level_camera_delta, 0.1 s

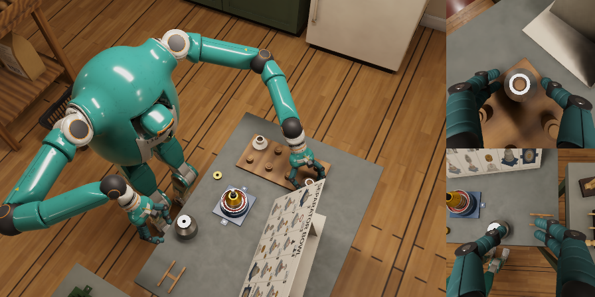R -275 1198 477, 44 87 -21, -43 0 -90, 46, tips 0 -32 145, 12 31 146, -12 31 147. L 220 1357 706, 28 82 -49, -93 10 -36, 68, tips 0 43 146, 12 -42 147, -12 -42 147. Base. Camera 1397, -6 84 54, 100 7 0

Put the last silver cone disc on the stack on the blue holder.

R500500500500500500501t500501501i500500500m500500500 L500505500500499500501t500500500i500500500m500500500
